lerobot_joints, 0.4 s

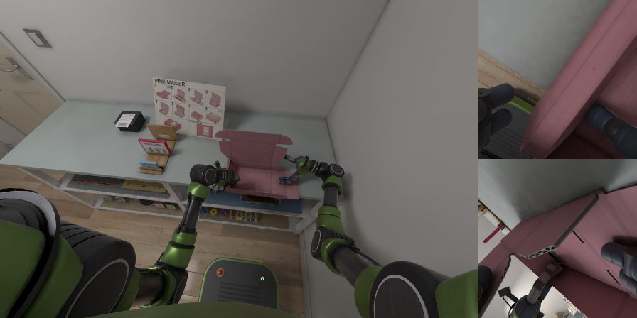R joints 16 19 64 96 -88 115, 579 -132 853, -6 88 -47, -58 -41 -70, 99, tips 0 -64 145, 12 45 147, -12 60 146. L joints -8 -6 118 30 -77 128, 477 109 830, 16 -1 -99, 49 -87 9, 61, tips 0 34 145, 12 -44 147, -12 -45 147. Torso joints 590. Base. Head 7 54. Camera 103 8 1586, 58 7 -81, 12 -99 0
{"right_j1.pos": 16.2, "right_j2.pos": 18.6, "right_j3.pos": 64.1, "right_j4.pos": 95.6, "right_j5.pos": -87.7, "right_j6.pos": 115.3, "right_grip.pos": 79, "right_thumb_x.pos": 0.0, "right_thumb_y.pos": -64.1, "right_thumb_z.pos": 145.3, "right_index_x.pos": 11.5, "right_index_y.pos": 44.5, "right_index_z.pos": 147.3, "right_middle_x.pos": -11.5, "right_middle_y.pos": 59.9, "right_middle_z.pos": 146.5, "left_j1.pos": -8.5, "left_j2.pos": -6.4, "left_j3.pos": 117.7, "left_j4.pos": 30.3, "left_j5.pos": -76.7, "left_j6.pos": 127.6, "left_grip.pos": 49, "left_thumb_x.pos": 0.0, "left_thumb_y.pos": 33.8, "left_thumb_z.pos": 144.8, "left_index_x.pos": 11.5, "left_index_y.pos": -43.6, "left_index_z.pos": 147.0, "left_middle_x.pos": -11.5, "left_middle_y.pos": -45.5, "left_middle_z.pos": 146.7, "t1.pos": 590.1, "forward.pos": 0.0, "left.pos": 0.0, "turn_left.pos": 0.0, "pan.pos": 6.9, "tilt.pos": 54.3}

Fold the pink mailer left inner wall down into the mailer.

{"right_j1.pos": 16.0, "right_j2.pos": 18.8, "right_j3.pos": 62.6, "right_j4.pos": 96.0, "right_j5.pos": -87.8, "right_j6.pos": 114.0, "right_grip.pos": 83, "right_thumb_x.pos": 0.0, "right_thumb_y.pos": -62.3, "right_thumb_z.pos": 145.7, "right_index_x.pos": 11.5, "right_index_y.pos": 58.6, "right_index_z.pos": 147.0, "right_middle_x.pos": -11.5, "right_middle_y.pos": 60.0, "right_middle_z.pos": 146.4, "left_j1.pos": -5.1, "left_j2.pos": -7.7, "left_j3.pos": 117.0, "left_j4.pos": 39.1, "left_j5.pos": -79.8, "left_j6.pos": 106.9, "left_grip.pos": 51, "left_thumb_x.pos": 0.0, "left_thumb_y.pos": 46.1, "left_thumb_z.pos": 143.9, "left_index_x.pos": 11.5, "left_index_y.pos": -33.5, "left_index_z.pos": 146.9, "left_middle_x.pos": -11.5, "left_middle_y.pos": -35.4, "left_middle_z.pos": 146.7, "t1.pos": 589.5, "forward.pos": 0.0, "left.pos": 0.1, "turn_left.pos": 0.0, "pan.pos": 6.8, "tilt.pos": 54.3}
